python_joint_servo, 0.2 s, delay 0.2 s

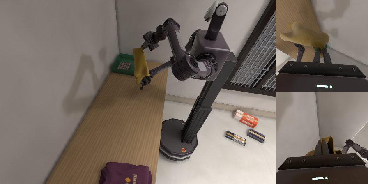R joints 24 9 -39 49 -40 66 -4, 527 59 321, 29 80 52, -92 38 -7, 3. L joints 127 51 -88 122 -67 8 48, 490 66 660, 56 -43 -71, 61 -37 70, 10. Torso joints 937. Base. Camera 338 999 1145, 14 -70 -70, -98 -21 2
right.servo_j([0.422, 0.159, -0.684, 0.858, -0.692, 1.145, -0.062])
right.gripper.move(0.003)
left.servo_j([2.221, 0.890, -1.537, 2.125, -1.171, 0.138, 0.845])
left.gripper.move(0.010)
torso.move(0.937)
base.move(0.000, 0.000, 0.000)

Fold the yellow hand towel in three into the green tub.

right.servo_j([0.309, 0.265, -0.544, 1.150, -0.730, 0.824, -0.114])
right.gripper.move(0.000)
left.servo_j([2.113, 1.110, -1.566, 2.118, -1.092, 0.186, 0.687])
left.gripper.move(0.005)
